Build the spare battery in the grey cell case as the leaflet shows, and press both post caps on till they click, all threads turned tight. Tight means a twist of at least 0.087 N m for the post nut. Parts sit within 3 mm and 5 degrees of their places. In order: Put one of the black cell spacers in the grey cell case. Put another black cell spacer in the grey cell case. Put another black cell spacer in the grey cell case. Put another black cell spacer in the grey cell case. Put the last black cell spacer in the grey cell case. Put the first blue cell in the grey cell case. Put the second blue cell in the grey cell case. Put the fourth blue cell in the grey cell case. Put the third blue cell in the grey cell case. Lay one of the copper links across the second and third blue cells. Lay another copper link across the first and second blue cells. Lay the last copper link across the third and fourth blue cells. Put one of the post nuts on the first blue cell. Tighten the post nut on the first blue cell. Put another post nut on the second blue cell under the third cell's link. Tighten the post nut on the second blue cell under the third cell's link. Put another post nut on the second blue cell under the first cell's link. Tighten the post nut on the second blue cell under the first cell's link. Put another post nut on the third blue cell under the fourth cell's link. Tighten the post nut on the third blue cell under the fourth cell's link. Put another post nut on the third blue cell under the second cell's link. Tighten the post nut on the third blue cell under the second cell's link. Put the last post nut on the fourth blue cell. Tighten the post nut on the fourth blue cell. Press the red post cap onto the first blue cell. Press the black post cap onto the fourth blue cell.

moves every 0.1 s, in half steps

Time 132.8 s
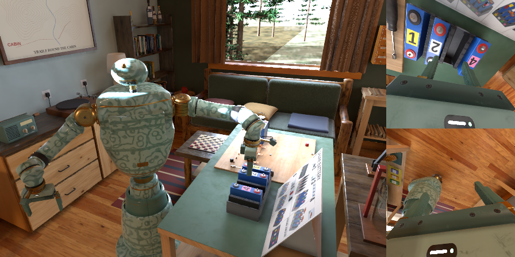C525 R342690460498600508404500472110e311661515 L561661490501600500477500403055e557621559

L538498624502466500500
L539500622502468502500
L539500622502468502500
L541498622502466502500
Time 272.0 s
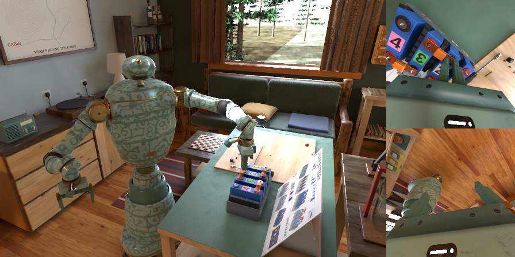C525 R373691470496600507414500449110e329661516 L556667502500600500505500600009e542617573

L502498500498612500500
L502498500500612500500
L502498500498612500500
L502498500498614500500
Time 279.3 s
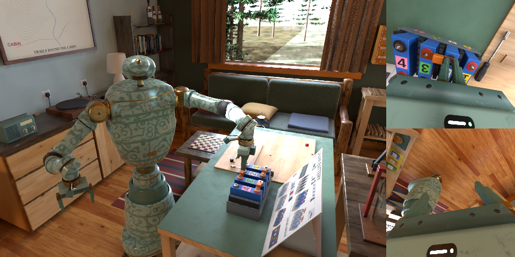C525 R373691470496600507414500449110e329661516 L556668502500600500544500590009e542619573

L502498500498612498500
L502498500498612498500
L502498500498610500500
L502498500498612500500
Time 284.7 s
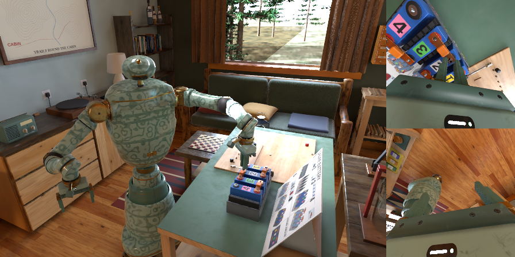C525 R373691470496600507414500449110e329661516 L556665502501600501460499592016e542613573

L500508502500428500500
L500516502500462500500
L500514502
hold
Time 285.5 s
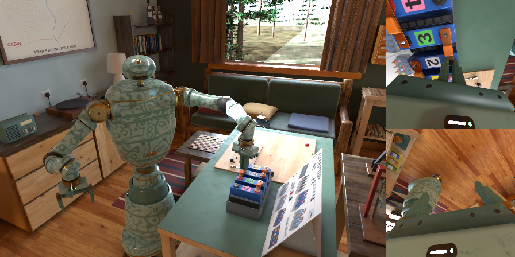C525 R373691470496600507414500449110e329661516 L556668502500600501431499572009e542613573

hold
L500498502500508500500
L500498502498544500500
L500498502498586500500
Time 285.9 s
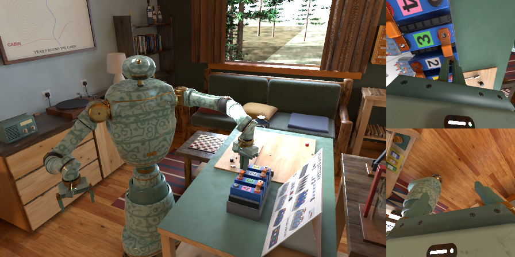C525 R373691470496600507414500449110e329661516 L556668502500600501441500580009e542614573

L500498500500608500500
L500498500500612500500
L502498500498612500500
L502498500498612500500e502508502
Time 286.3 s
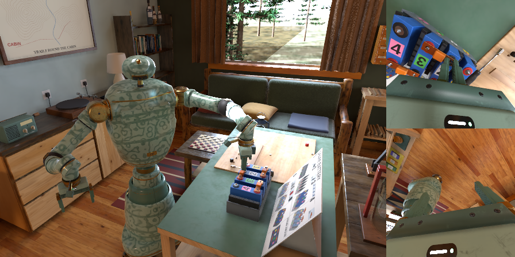C525 R373691470496600507414500449110e329661516 L556668502500600500515499599009e542617574

L502498500498612500500
L502498498498610500500
L502498498498610500500
L502498498498612498500
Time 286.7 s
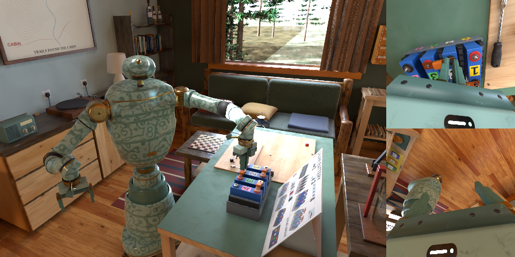C525 R373691470496600507414500449110e329661516 L556668502500600500582500557009e542619573

L502498498498612498500
L502498498498612498500
L500498498498614500500
L500498498498614500500
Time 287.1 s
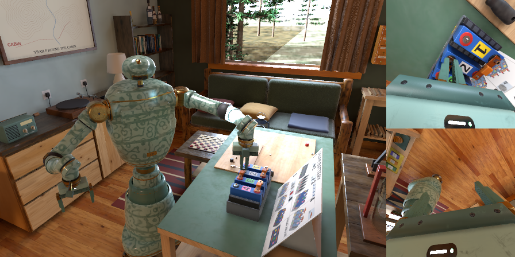C525 R373691470496600507414500449110e329661516 L556668502500600500598500479009e541622573

L500498498498612498500
L500498498498610498500
L500498500498612500500
L500498500498612500500
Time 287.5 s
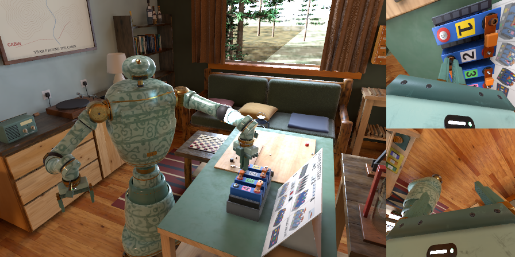C525 R373691470496600507414500449110e329661516 L556668502500600500552500415009e540625572

L500498500498612500500
L500498500498612500500
L500498500498610500500
L500498500498612500500
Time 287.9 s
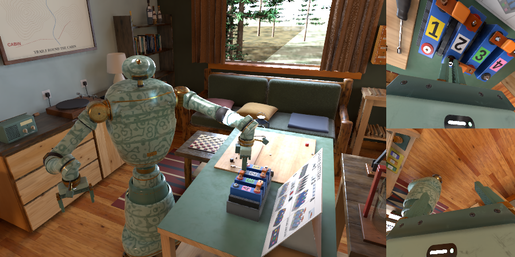C525 R373691470496600507414500449110e329661516 L556668502499600500473500404009e539628571

L500498502498612500500
L500498502498610500500
L500498502500612498500
L500498502500606498500e497502496
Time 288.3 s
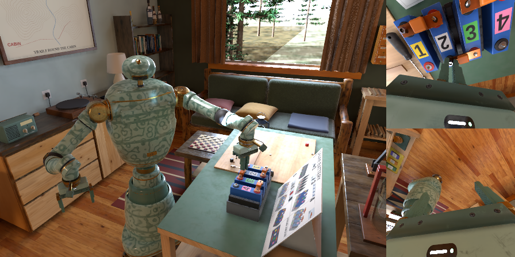C525 R373691470496600507414500449110e329661516 L556668502499600500411500454009e538630570

L500498502500566500500
L500498502500524500510
L500498502500504500503
hold
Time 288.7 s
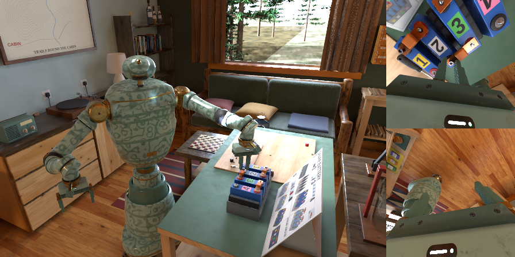C525 R373691470496600507414500449110e329661516 L556668502500600501402500481012e538630570

L500500500
hold
hold
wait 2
L500488500
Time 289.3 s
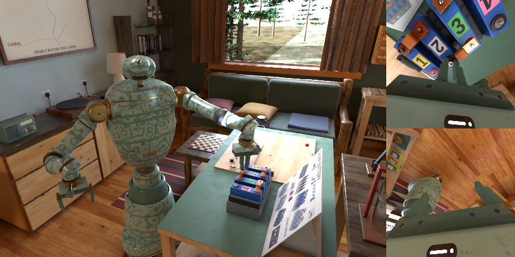C525 R373691470496600507414500449110e329661516 L556668502500600501402500481012e538630570

L500478502500492500500
L500480502500456500500
L500492502500416500504
L500498500500394500500
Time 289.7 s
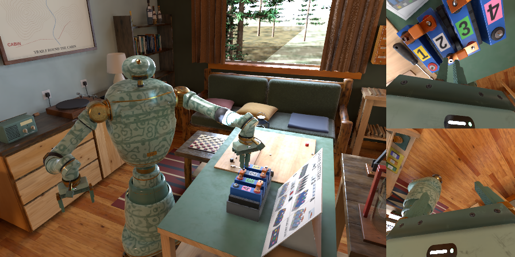C525 R373691470496600507414500449110e329661516 L556665502500600500412500452016e538627571

L498500500500390502500
L498498500500390502500
L500498502500388500500
L500500502502390500500
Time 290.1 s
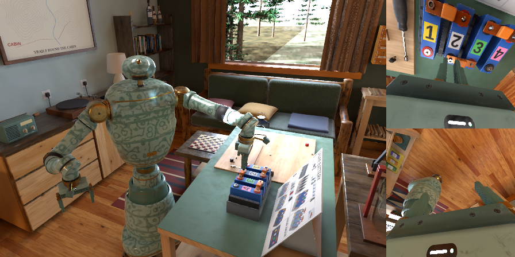C525 R373691470496600507414500449110e329661516 L556665502500600499473499404016e540625572

L500500502502388500500
L500498500500388500500
L500498500500390500500
L500498502500388502500
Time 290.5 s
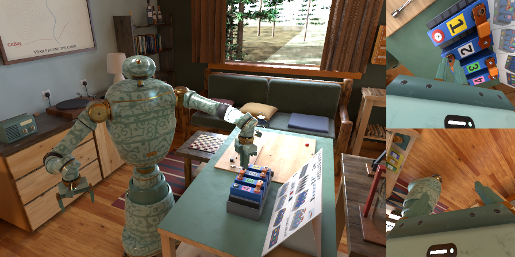C525 R373691470496600507414500449110e329661516 L556665502500600500551499414016e541623573

L500498502500388502500
L498500502500392500500
L498500500502390500500
L500498500502390502500
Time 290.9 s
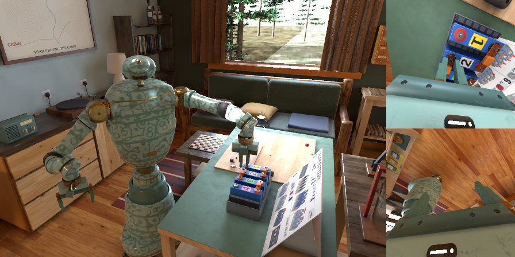C525 R373691470496600507414500449110e329661516 L556665502501600500597499478016e542620573

L500498502500390502500
L500498502500390500500
L500498502502390500500
L498500500502390500500
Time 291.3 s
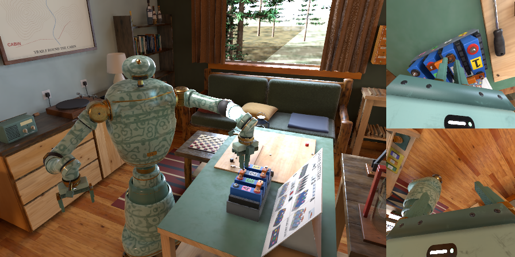C525 R373691470496600507414500449110e329661516 L556665502501600500584499554016e542617573

L500500500500390500500
L500500502500390500500
L500498502500390500500
L498498502500388500500
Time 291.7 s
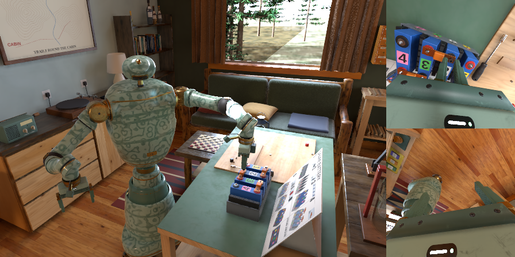C525 R373691470496600507414500449110e329661516 L556665502501600501519499598016e542614573

L498498502500390500500
L500498502500390502500
L500500500500396502500
L500510500500426500500
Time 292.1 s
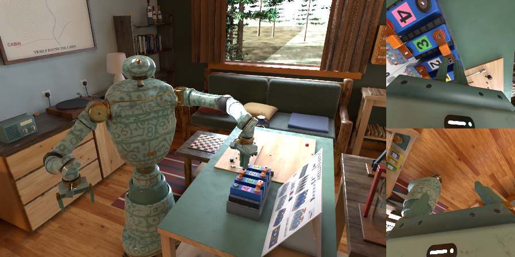C525 R373691470496600507414500449110e329661516 L556665502500600500444500583016e542611573

L498518500500464500500
L500514502500488500500
L500504502
hold
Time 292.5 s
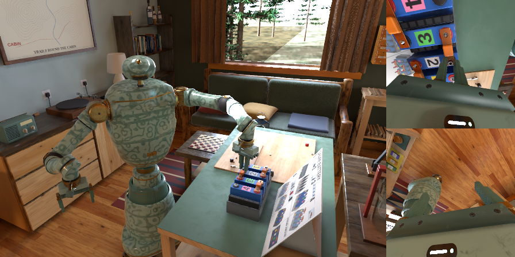C525 R373691470496600507414500449110e329661516 L556668502500600500430500572016e542612574

L500498502500500500484
L500498500
hold
hold
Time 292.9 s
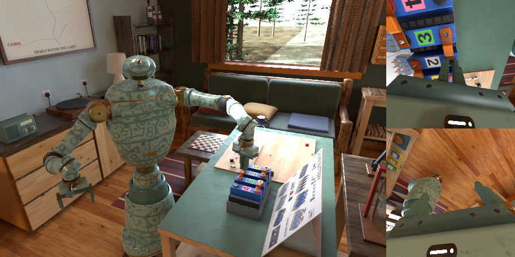C525 R373691470496600507414500449110e329661516 L556668502500600501430500572009e542612573

L498500500500508500500
L498500500500546500500
L500500500500588500500
L500500500498608500500e502508502
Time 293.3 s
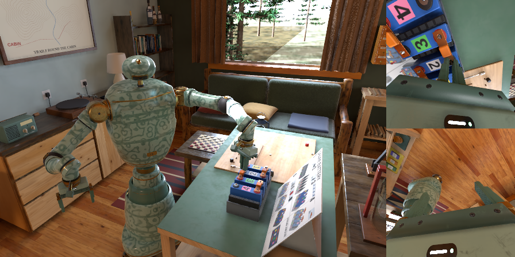C525 R373691470496600507414500449110e329661516 L556668502500600501456499590009e542613573

L500500500498612500500
L500498500498612500500
L500498500500610500500
L500498500498612500500
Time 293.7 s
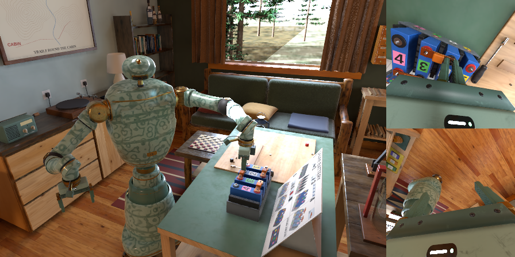C525 R373691470496600507414500449110e329661516 L556668502500600501535499594009e542616574

L500498500498614500500
L500498500498612500500
L500498500498612500500
L500498500498610500500
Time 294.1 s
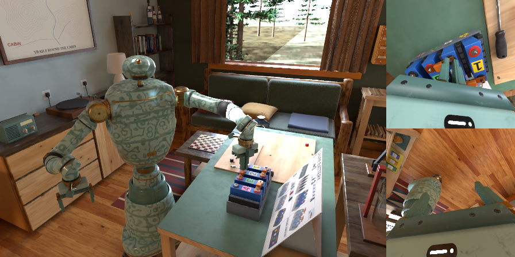C525 R373691470496600507414500449110e329661516 L556668502500600500592500539009e542619574

L500498500498612498500
L500498498498612498500
L500498498500612500500
L500498500500610500500
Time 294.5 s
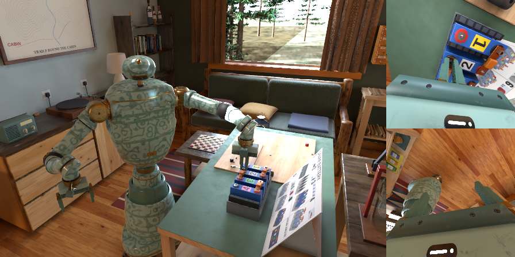C525 R373691470496600507414500449110e329661516 L556668502500600500592500460009e541622573

L500498500498612500500
L502498500498612500500e498506498
L502498500498612500500
L502498500498612498500
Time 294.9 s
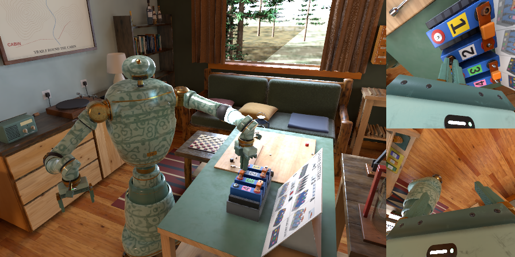C525 R373691470496600507414500449110e329661516 L556668502499600500534500406009e540624572

L500498500498614498500
L502498500498610500500
L502498500498610500500
L502498500498612500500
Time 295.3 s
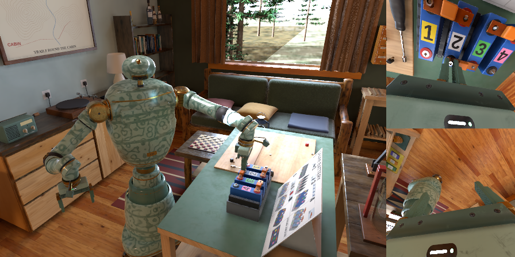C525 R373691470496600507414500449110e329661516 L556668502499600500455500411009e539627572

L502498500498612498500
L502498500498612498500
L502498500498604498500
L502498500500568500500
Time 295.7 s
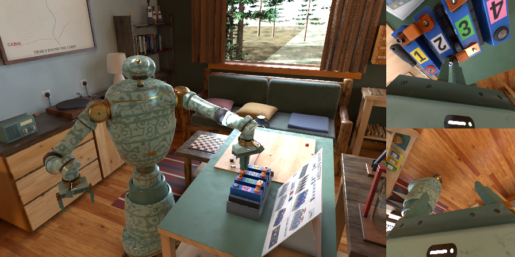C525 R373691470496600507414500449110e329661516 L556668502499600500405500470009e538629571

L502498500500526500510
L502498500498504500503
hold
L500500502500498500500
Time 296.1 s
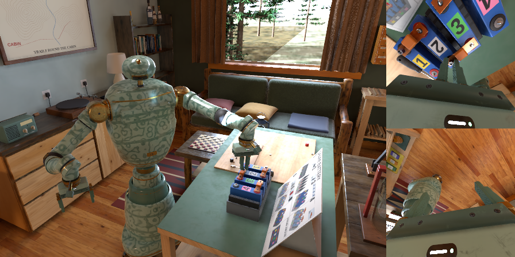C525 R373691470496600507414500449110e329661516 L556668502499600500402499482012e538629571

hold
hold
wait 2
L500488502
L500478502500492500500
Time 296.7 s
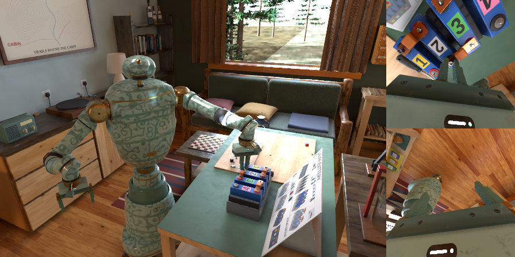C525 R373691470496600507414500449110e329661516 L556667502499600500402499481012e538629570

L500480500500456500500
L500490500500414500504
L500498502500392500500
L500500502500390500500
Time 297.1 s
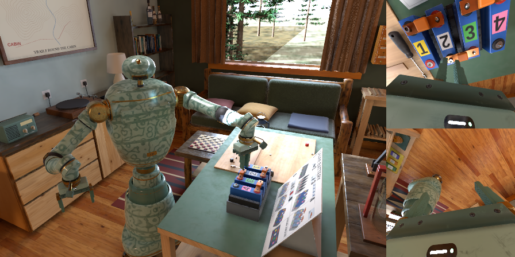C525 R373691470496600507414500449110e329661516 L556665502499600500424499435016e539626571

L500498502502388500500
L498498500502388502500
L498498500500388502500
L500498500500390500500
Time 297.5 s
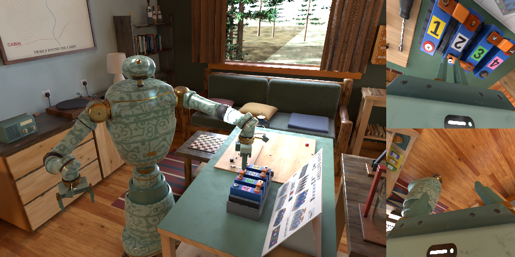C525 R373691470496600507414500449110e329661516 L556665502499600500495500400016e540624572

L500500502500388500500
L500502502500394500500
L500510502500424500500
L500518500500462502500
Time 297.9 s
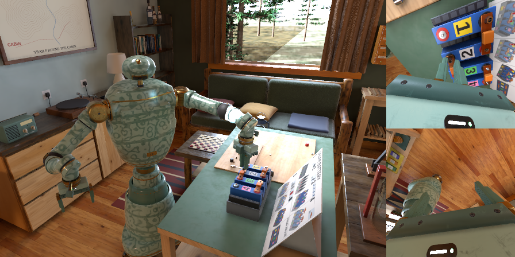C525 R373691470496600507414500449110e329661516 L556666502500600499561499421016e541622573

L500516500
L498504500500498500500
L498498502
L500498502500500500484
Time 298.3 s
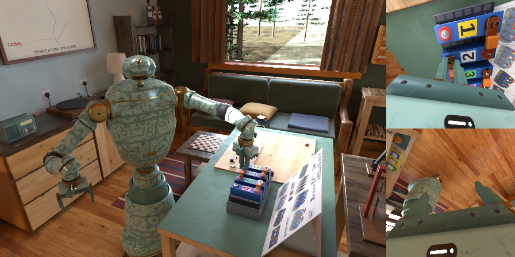C525 R373691470496600507414500449110e329661516 L556668502500600499566499424016e541623573

hold
hold
L500500500
L500500500500508500500
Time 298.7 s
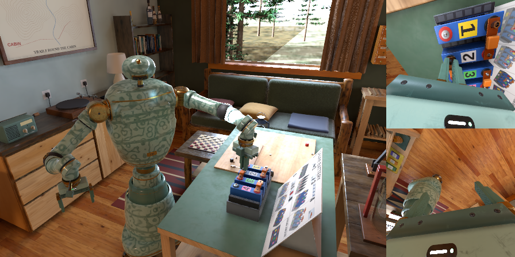C525 R373691470496600507414500449110e329661516 L556668502500600499565500424009e541623573

L500500500500546500500
L500500500500588500500
L500500500498610498500
L500500500498614498500e498506500
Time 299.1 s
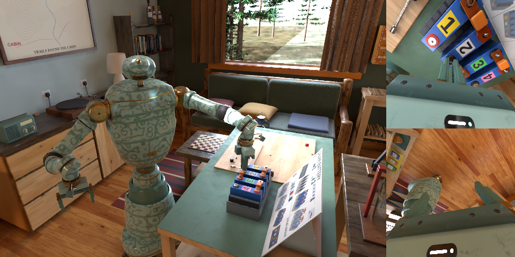C525 R373691470496600507414500449110e329661516 L556668502500600499508499400009e540625573

L502500500498616500500
L502500500500608500500
L502500500500588498500
L502500500498564498500
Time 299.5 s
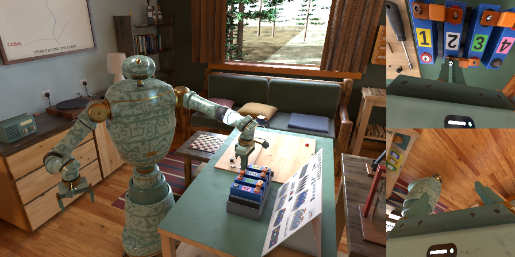C525 R373691470496600507414500449110e329661516 L556668502499600500441500419009e539626571

L502500500498548500500
L502500502500542500500
L502500502500538500500
L502500500500536500500
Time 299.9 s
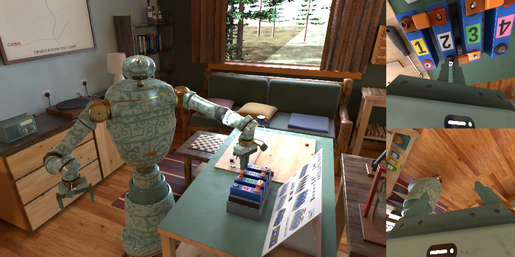C525 R373691470496600507414500449110e329661516 L556668502499600500420499440009e539627571

L502500500498532498500
L502500502498528498500
L502500502500526500500
L502500502500522500500
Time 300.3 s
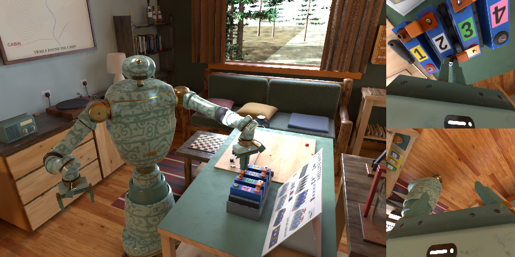C525 R373691470496600507414500449110e329661516 L556668502499600500410499456009e539628571

L502500502500518500500
L502500502500516500500
L502500500500512500500
L502500500500510498500
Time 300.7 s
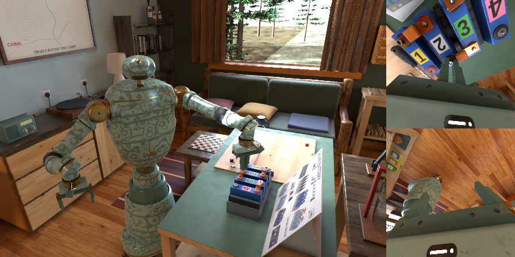C525 R373691470496600507414500449110e329661516 L556668502499600500406499465009e538628571

hold
hold
L500500500500500500500
hold
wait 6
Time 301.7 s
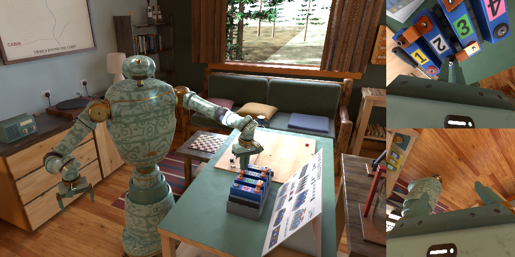C525 R373691470496600507414500449110e329661516 L556668502499600501406500467009e538628571

L500500500500500500510
L500500500500500500504
hold
hold
